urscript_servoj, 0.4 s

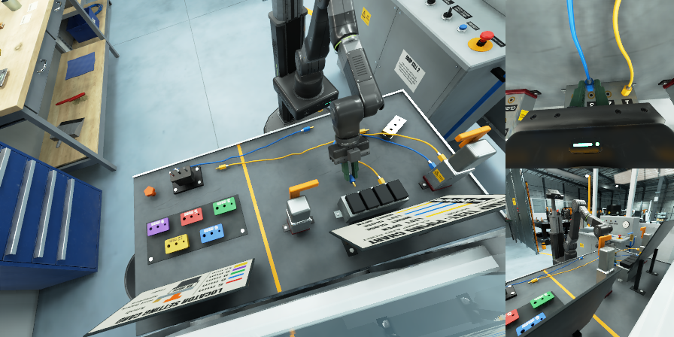R joints 13 31 76 3 40 -6, 662 -197 46, 54 -8 -84, 16 99 0, 17. Torso joints 296. Base. Camera 875 -513 789, -47 4 -88, 40 90 -17
servoj([0.2271, 0.5435, 1.3212, 0.0605, 0.7013, -0.1022])
rq_move(216)
set_torso([0.296])
set_base([0.000, 0.000, 0.0000])

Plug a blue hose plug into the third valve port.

servoj([0.2258, 0.5706, 1.2789, 0.0573, 0.7167, -0.0972])
rq_move(255)
set_base([0.000, 0.000, -0.0001])
